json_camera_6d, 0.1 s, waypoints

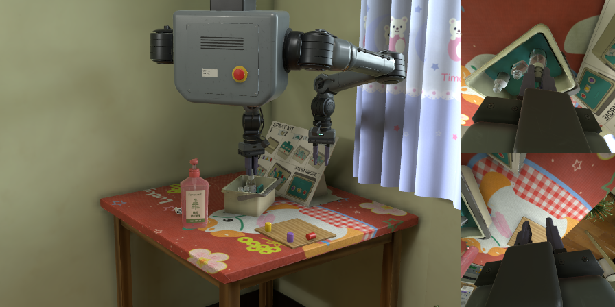R 336 30 2374, 0 97 25, 98 5 -21, 29. L 83 73 2555, 0 97 24, 90 -11 42, 15. Base. Camera 815, 0 -97 -24
{"right": {"position": [0.336, 0.030, 2.374], "rotation": [0.220, -0.241, 0.945, 0.976, 0.052, -0.213], "gripper": 0.029}, "left": {"position": [0.083, 0.073, 2.555], "rotation": [-0.432, -0.217, 0.876, 0.902, -0.108, 0.418], "gripper": 0.015}, "base": [0.000, 0.000, 0.000]}

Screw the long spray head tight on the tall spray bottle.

{"right": {"position": [0.335, 0.031, 2.373], "rotation": [0.220, -0.243, 0.945, 0.975, 0.056, -0.213], "gripper": 0.029}, "left": {"position": [0.078, 0.092, 2.552], "rotation": [-0.413, -0.218, 0.884, 0.911, -0.095, 0.402], "gripper": 0.000}, "base": [0.000, 0.001, 0.000]}
